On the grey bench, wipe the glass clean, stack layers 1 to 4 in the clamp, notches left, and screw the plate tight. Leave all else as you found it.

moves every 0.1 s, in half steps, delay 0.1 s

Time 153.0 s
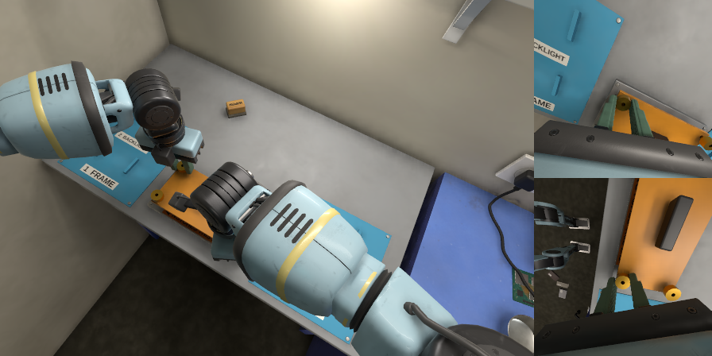C562 R487643292500600500505500600023e539566239 L457645333500600500597500474023e394571294

hold
hold
R500502500500500500510
R500502500500500500509
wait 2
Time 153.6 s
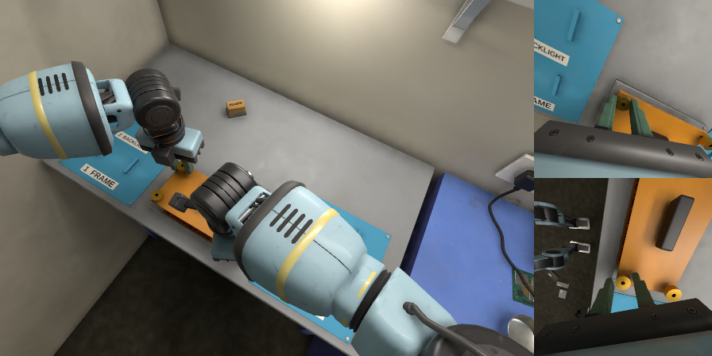C562 R487644292500600500505500600032e539566239 L457645333500600500597500474023e393571294

R501498502500476500500
R501498502501432502500e500484506
R500500500501402502500
R500500500501392502500
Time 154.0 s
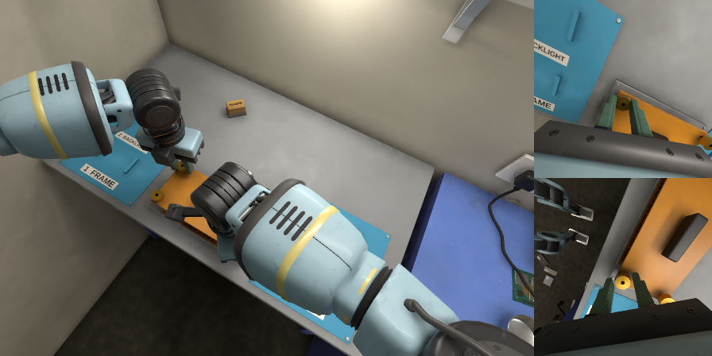C562 R487643292500600500464500593032e539563240 L457645333500600500597500474023e394571294

R499502498501390502500e499484509
R501500502501390502500
R501498502500390500500
R500500500500390500500e497486508
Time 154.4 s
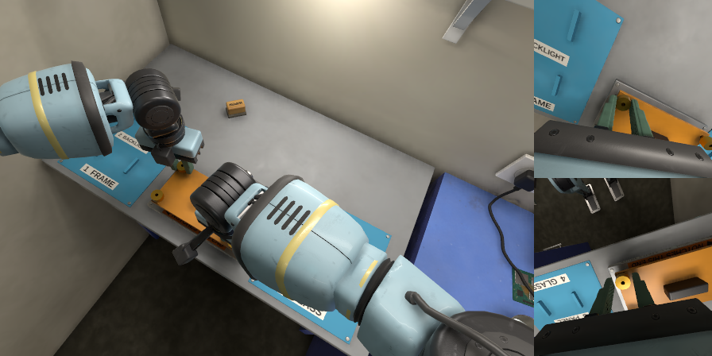C562 R487643292500600500404500527032e539561241 L457645333500600500597500474023e394571294

R500500500501392502500
R502500499499392503500
R503500501501390502500e499486507
R501500502501390502500
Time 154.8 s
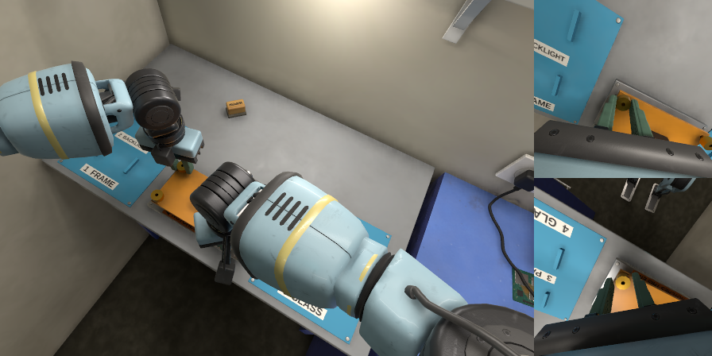C562 R487643292500600500409500458032e539558242 L457645333500600500597500474023e394571294

R500500500500416500478
R500500500500458500500
hold
hold
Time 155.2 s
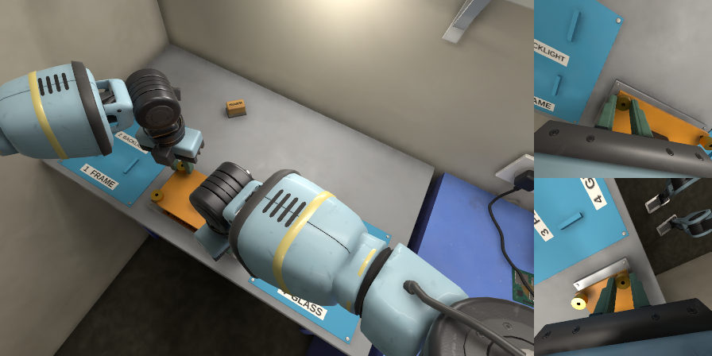C562 R487643292500600500432500427024e538557243 L457645333500600500596500474023e394571294

R502500499500524500500
R502500499499568498500e502502499
R500500500499600498500
R501500502499610498500
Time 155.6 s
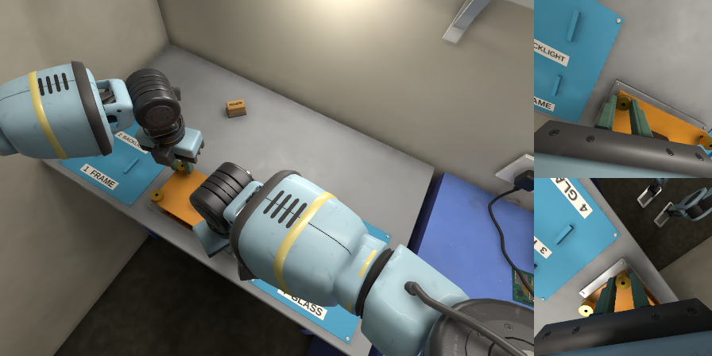C562 R487643292501600500405501470025e539558243 L457645333500600500596500474023e393571294

R502500499500610500500e501510493
R502500499500612500500
R501500502499610498500
R502502499499612498500e500514496
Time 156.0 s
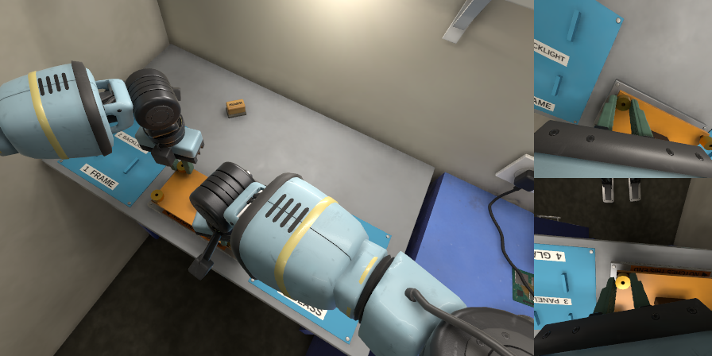C562 R487643292500600500413500549024e539561241 L457645333500600500596500474023e394571294

R502502499499612498500
R500502500499610498500
R500502500499612498500e502514495
R500502500499610498500
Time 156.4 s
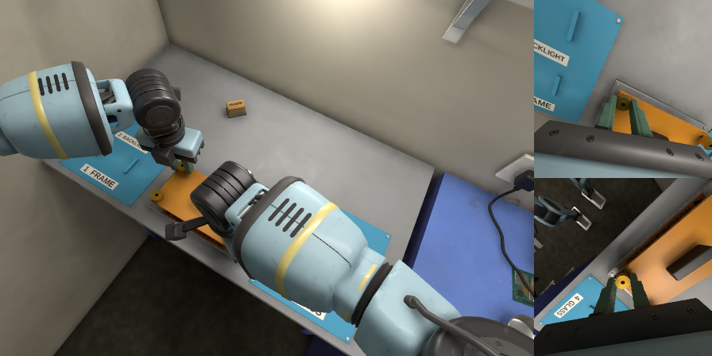C562 R487643292500600500466500594024e539564240 L457645333500600500596500474023e393571294

R500500500499586498500
R500500500500544500500
hold
hold
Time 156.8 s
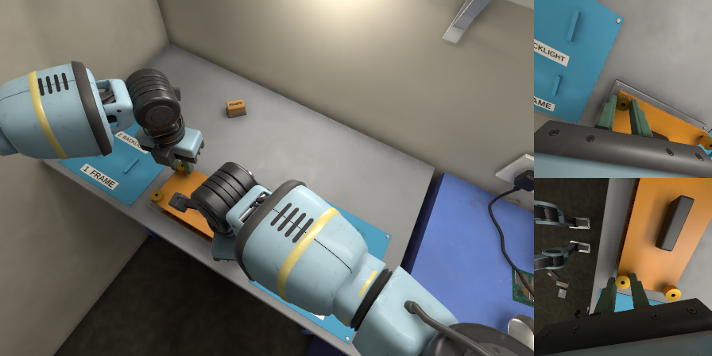C562 R487643292500600500505500600023e539566239 L457645333500600500596500474023e393571295

hold
hold
hold
L504498500500498500512
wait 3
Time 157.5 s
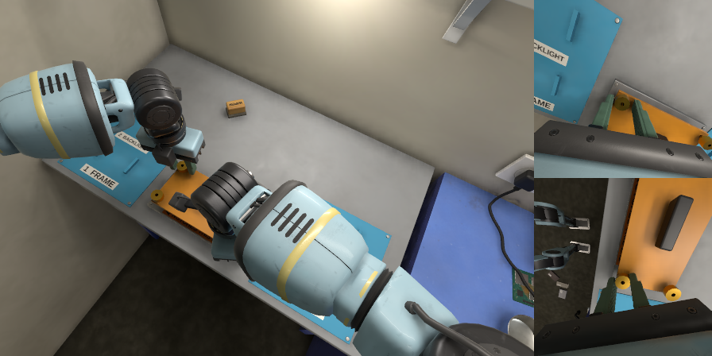C562 R487643292500600500505500600023e539566239 L457645333499600500597500474035e394571295

L500492500e495490504
L500476500500498500500e492484507
R500500500500500500513 L496466502500482500500
L488468498500454500503
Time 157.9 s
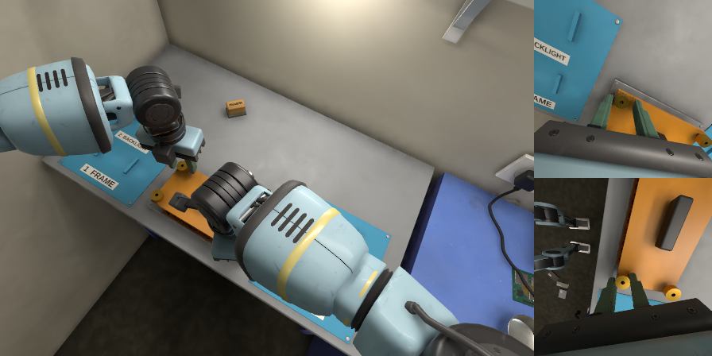C562 R487643292500600500505500600031e539565239 L457640333500600500598500479035e392569296

R500492500 L481476497500426500500
R500476500500498500500 L479488496499404498500
R504466500500482500500 L476498495497392499500
R510466503500456500500e513470506 L476500495498386501500
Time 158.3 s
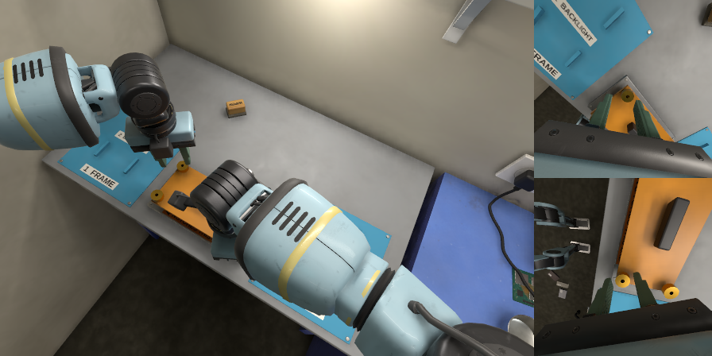C562 R487640292500600500503500600036e541563239 L453637332500600500594500534038e387571295

R517474504500426500500e513468506 L476500495498386501500
R519486505501404502500e512474504 L477498496500386500500
R521498504499392503500e512482502 L478500494499386498500
R524500505500388500500e509484501 L482500492497386499500
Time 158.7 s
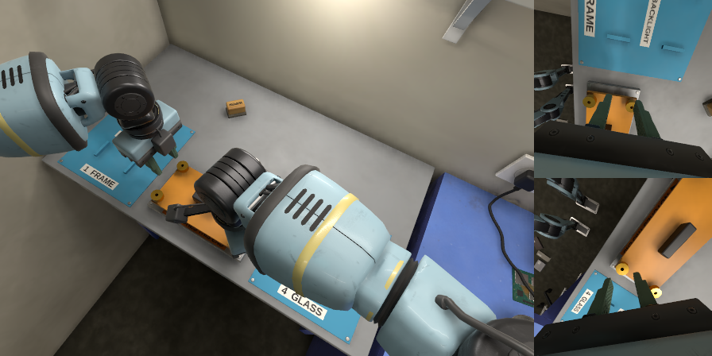C562 R490636293500600500447500585036e544558240 L448637331500600500537500593038e382575292

R524498505501386502500e511484500 L483500490498386501500
R524498505501386502500e510484498 L487498490498386501500
R522500506501388502500e507488501 L488502487498386501500
R519498510501388502500e503486503 L492498486499388498500
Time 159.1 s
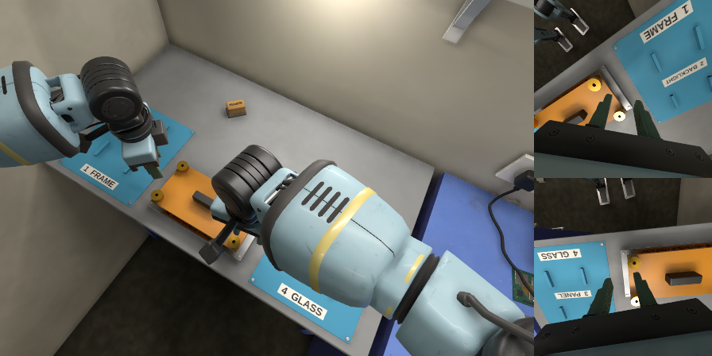C562 R495636294500600500402500517036e546554240 L445637329500600500454500589038e379580289

R516500508500386500500e502490504 L493500483499386498500
R513496512501386502500e500490504 L496498484498386501500e499522481
R511500511501386502500e497492503 L499500481498386501500e504524479
R508500514501386502500e493492505 L502500480500386500500e507528475
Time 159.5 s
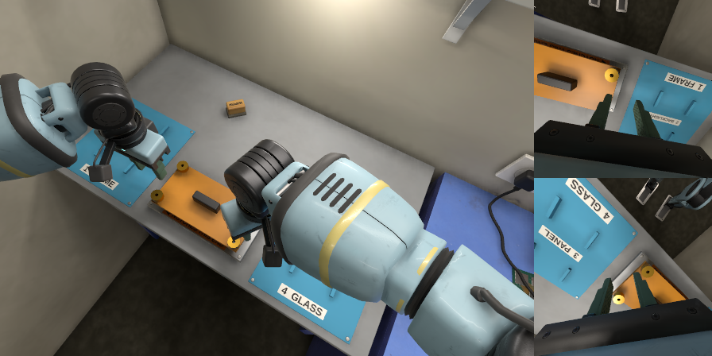C562 R499635297500600500428500430036e546552240 L444636325500600500401500515038e379585284

R504500516503388501500e490494508 L504500479499388498500
R502500516501390502500e490496508 L504500479497390499500
R501498519501392502500e489496509 L504500479497392499500
R499498520503392501500e484496509 L506500478498392501500
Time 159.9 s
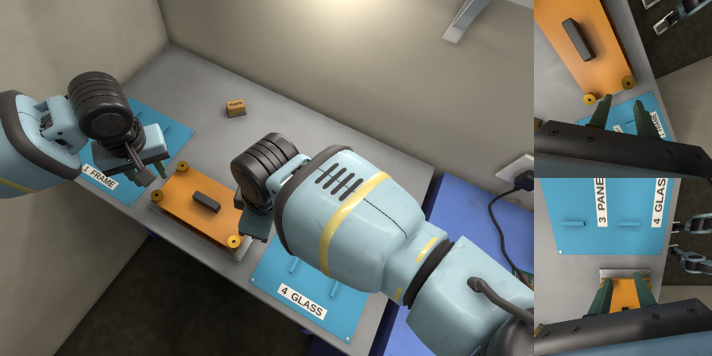C562 R500635300500600500492500400036e543551242 L445636321500600500416500445038e382592278

R498498520503392501500e482498509 L506498478500394500500
R496498521500392500500e479500511 L506500478500400500500
R493502520500392500500e479504511 L503504481498416501500
R492498523503392501500e479500511 L503498490500444500500
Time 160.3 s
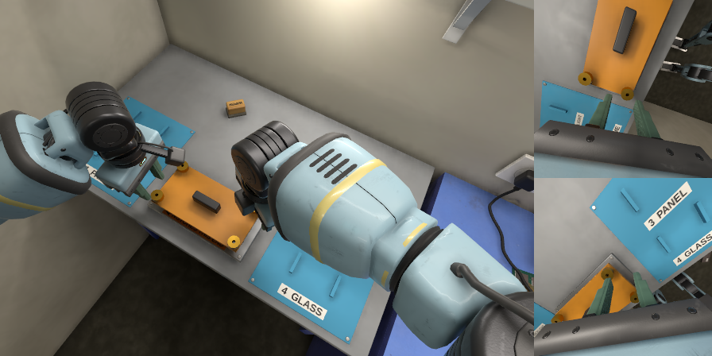C562 R499635305500600500573500432036e539551244 L446636316500600500483500402038e387599271

R492498523503394501500e478500509 L502498495500470500500
R493500520501398502500e478502509 L501500497500488500500
R494500517501410502500e480502508 L502502499500494500500
R496500512501440502500 L500500500
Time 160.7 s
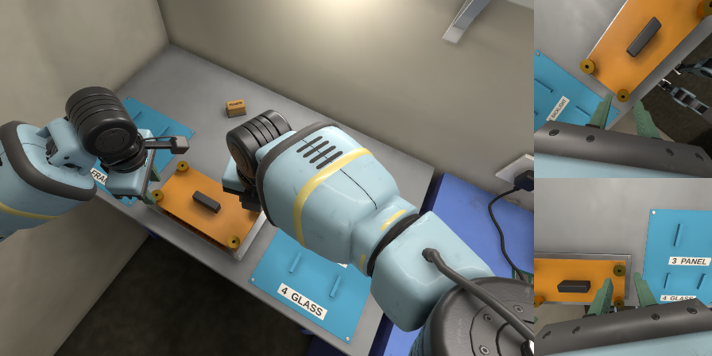C562 R498635309500600500600500492036e534551246 L446636315500600500497500400038e388600269

R499500507500468500500
R499500503500484500500
hold
R500500500500498500500
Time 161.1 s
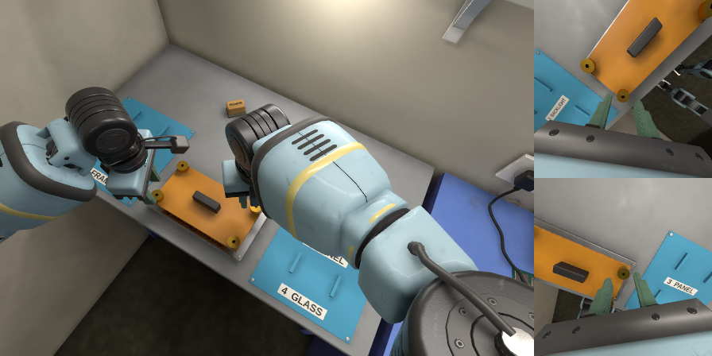C562 R497635310500600500599500515036e533552247 L446636315500600500498500400038e388600269

hold
hold
R501510502500492500497 L500510500500500500495
R503520501500484500500 L502522499
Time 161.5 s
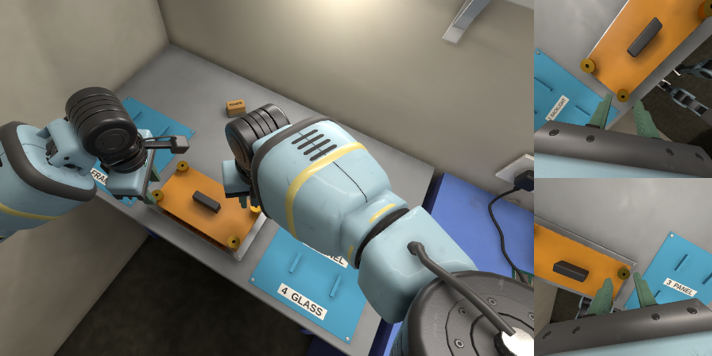C562 R497635310500600500598500518033e532552247 L446637315500600500498500400033e388600269

R502528499500484500500 L502530499
R501530502502486499500 L503528501
R501524502 L501524502
R500516500500498500477 L500516500500500500476
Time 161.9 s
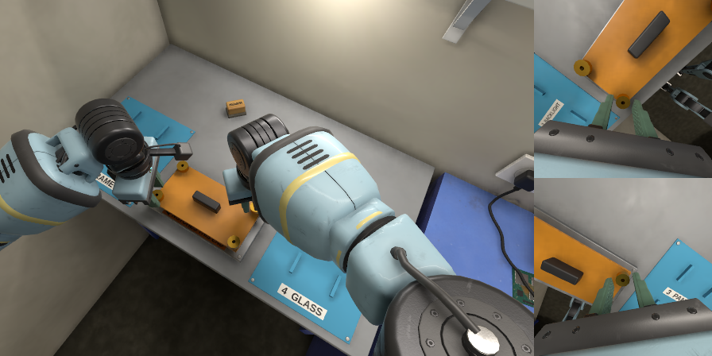C562 R497641310500600500596500527027e530556246 L447643315500600500498500400027e388601267

R500508500
hold
hold
R500504500500508500500 L500504500500508500500
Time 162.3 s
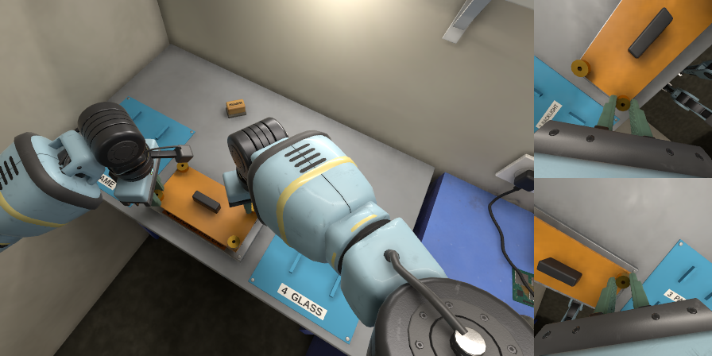C562 R497642310500600500596500527023e530556246 L447643315500600500497500400023e388601267

R500504500500546500500 L502504499500548500500
R500504500500590500500e501500502 L502502499500590500500
R500504500499612498500 L502502499502610499500
R500506500499616498500 L502504499502616499500
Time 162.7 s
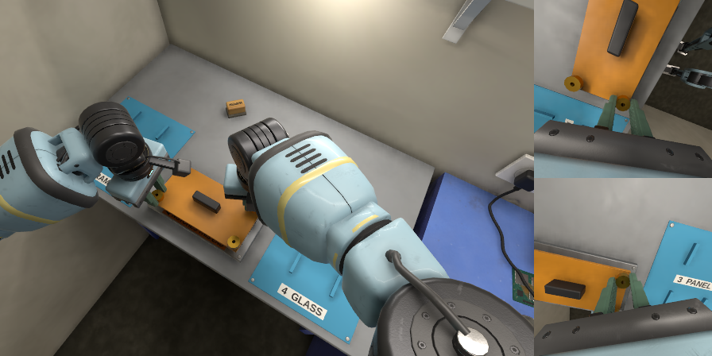C562 R497642310500600500597500474023e530556246 L446643315500600500446500416023e384597272

R500504500499616498500e498502501 L502502499503618501500
R500504500497618499500 L502502499503618501500
R500504500497618499500 L504502498500616500500
R500504500499616498500e498502501 L504502498500614500500
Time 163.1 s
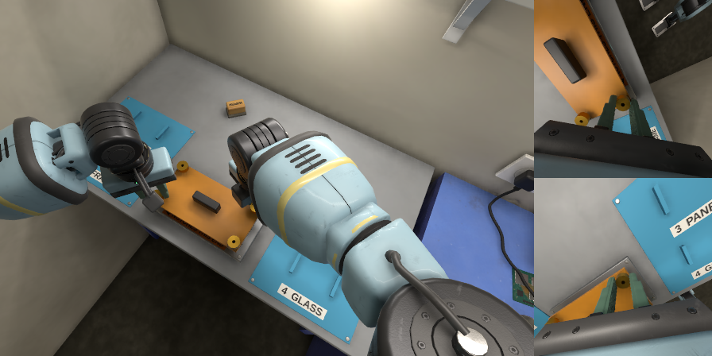C562 R497642310500600500543500410023e530557246 L446643315500600500401500486023e380592278

R500504500499616498500 L504502498500616500500
R500504500499616498500 L504502498500616500500
R501504502500616500500e498502501 L504502498502616499500e489470526
R501504502498618501500 L504502498502616499500
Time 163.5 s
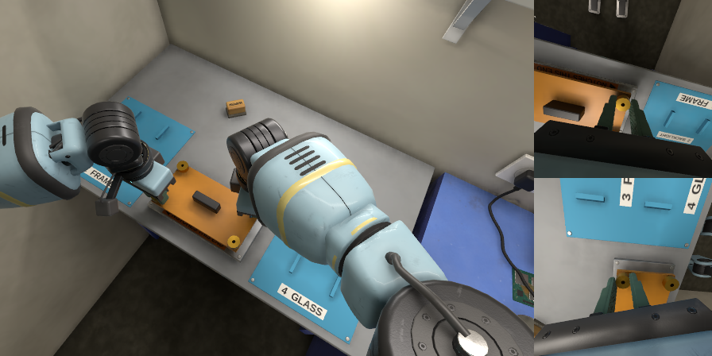C562 R497642310500600500461500408023e530557246 L446643315500600500424500565023e377585284

R501504502497618499500 L504502498500616500500
R501504502499616498500 L504502498500616500500
R501504502499616498500e500500500 L504502498502616499500
R501504502500618500500 L506502498502616499500
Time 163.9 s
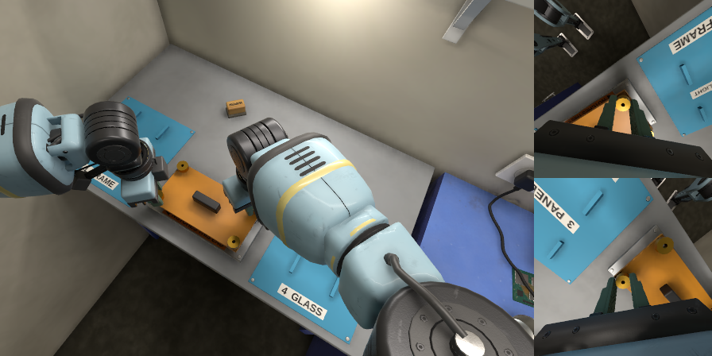C562 R497642310500600500405500469023e530558246 L446643315500600500499500600023e375580288

R501504502499618498500 L506502498502616499500
R501504502499616498500e497502499 L506502498502616499500
R501504502499616498500 L505504496502618499500
R501504502499616498500 L505504496502616499500
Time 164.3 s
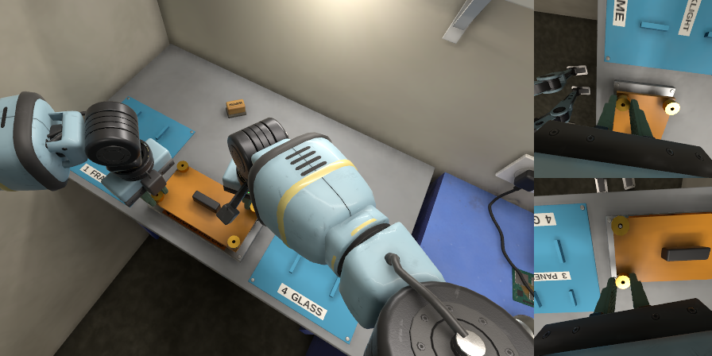C562 R497642310500600500414500551023e530558246 L446643315500600500575500566023e375575291

R501504502499618498500 L505504496502616499500
R501504502499618498500e500502500 L505504496500616500500
R503504501499616498500 L505504496500616500500
R503504501499616498500 L505504496500616500500e503476514
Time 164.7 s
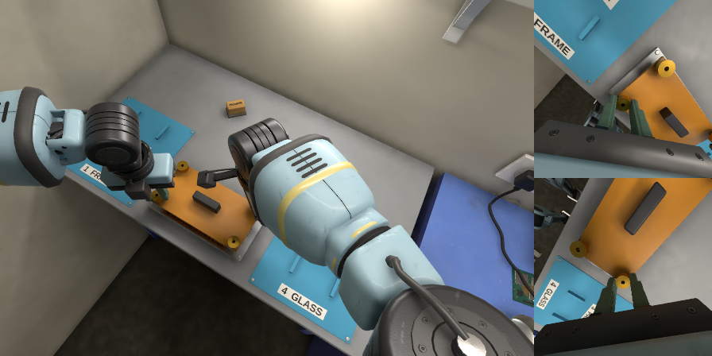C562 R497642310500600500493500600023e530559246 L446644316499600500597501476023e375571294

R503504501499614498500 L505504496500614500500
R503504501499578498500 L505504496500578500500
R503504501499534498500 L505502496500534500500
hold
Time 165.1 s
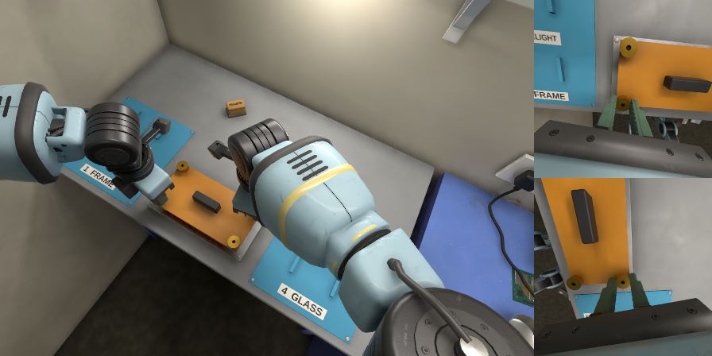C562 R497642310500600500538500593023e531560245 L446644316499600501577501436023e376567295

hold
R503504501500502500510 L505502496499500498510
R503504501500502500509 L505502496499500498509
hold
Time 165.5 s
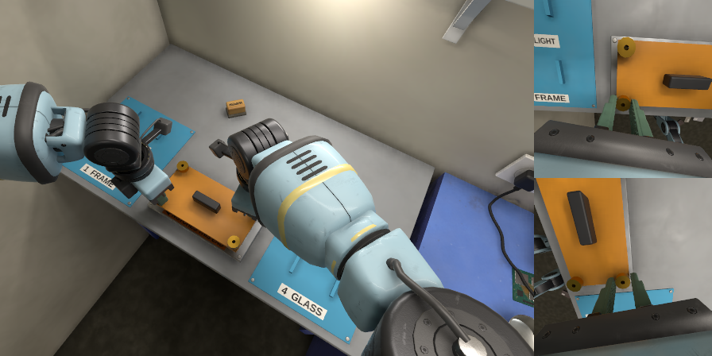C562 R497643310500600500539500592032e530560245 L446644316500600501577501436023e375567295

hold
hold
hold
R500500500500496500500 L500500500500496500500
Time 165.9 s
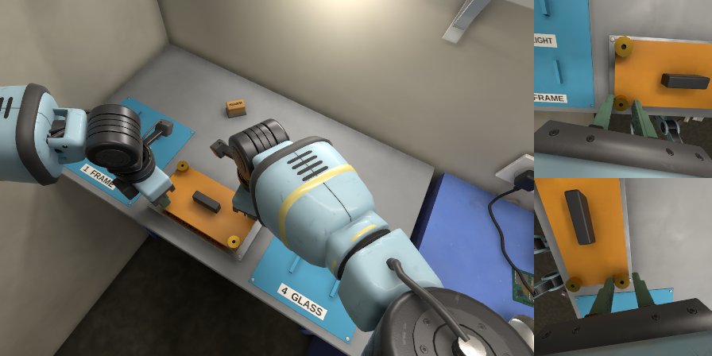C562 R497642310500600500539500592032e530560245 L447644315500600500576500436032e376568295

R499502498500462500500e499492503 L500502500498462501500
R499502498501416502500 L500502500498416501500
R500500500501390502500 L500500500500390500500
R500502500501386502500 L500500500500386500500
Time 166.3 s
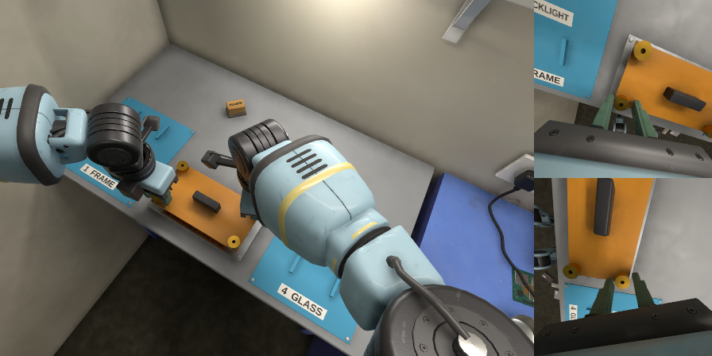C562 R497642310500600500488500599032e530559245 L447644315500600500598500482032e376570294

R498500501500386500500e497494503 L500500500499386498500
R499500498500386500500 L498502501497384499500
R500500500501384502500 L498502501498384501500
R500500500501384502500e498496501 L500500500498384501500e502516488
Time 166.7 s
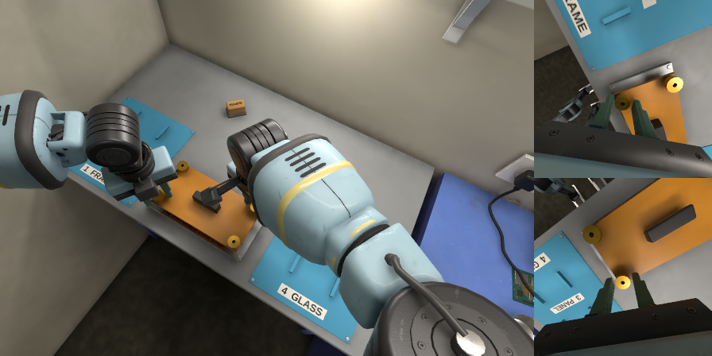C562 R497642310500600500417500556032e530559246 L447644315500600500578500562032e375575291

R500502500501386502500 L502500499500386500500
R501500502501384502500 L500500500500386500500
R499504498500386500500e499496503 L499502498497386499500
R500500500501386502500 L500502500497384499500
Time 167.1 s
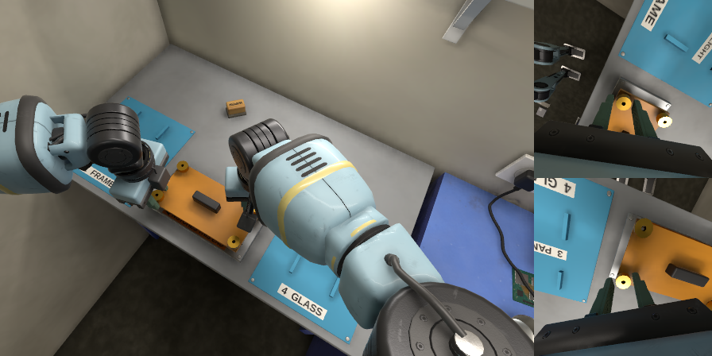C562 R497643310500600500403500475032e530558246 L447644315500600500505500600032e376580288

R500498500501384502500 L500502500500384500500
R502500499501384502500e500496500 L500500500500386500500
R500502500503384501500 L500500500497386499500
R500500500503386501500 L498500501497386499500e508522482
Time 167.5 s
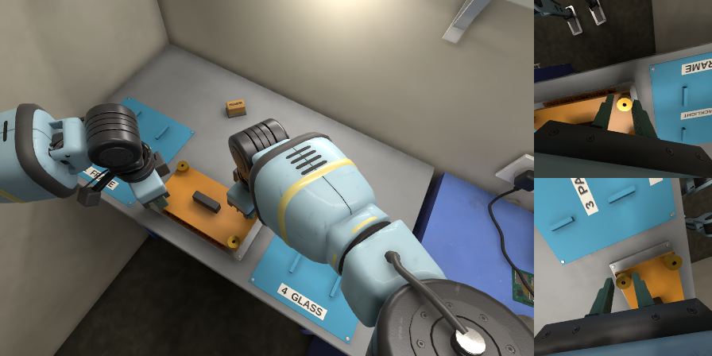C562 R497642310500600500456500410032e530557246 L447644315501600500428500569032e377585284

R499502498500386500500 L498502501498384501500
R500500500500384500500 L502500499500384500500
R500500500501384502500e497496503 L500502500500384500500
R500500500501384502500 L500500500498386501500
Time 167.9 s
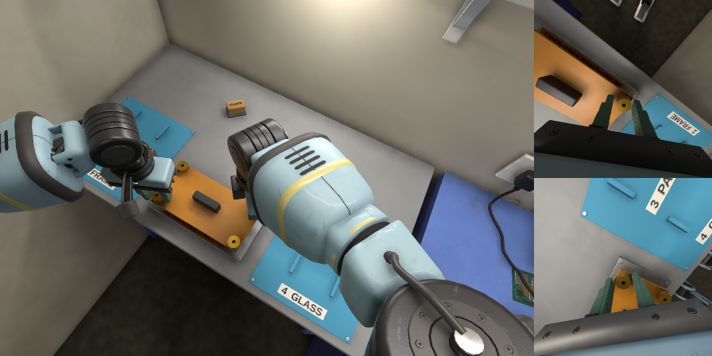C562 R497642310500600500539500408032e530557246 L447644315500600500400500491032e379591279

R500500500501386502500 L498500501497386499500
R500502500501386502500e501498502 L500502500500384500500e517526474
R500500500503384501500 L500500500500384500500
R500500500503384501500 L500500500500386500500
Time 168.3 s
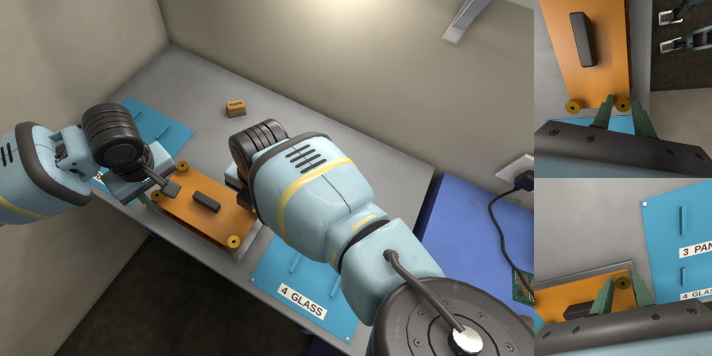C562 R497642310500600500598500479032e530557246 L447644315500600500451500413032e383597273

R500500500501386502478e498498501 L500500500498386501478
R500500500500414500500 L500500500498414501500
R501500502500460500500 L498500501500460500500
hold
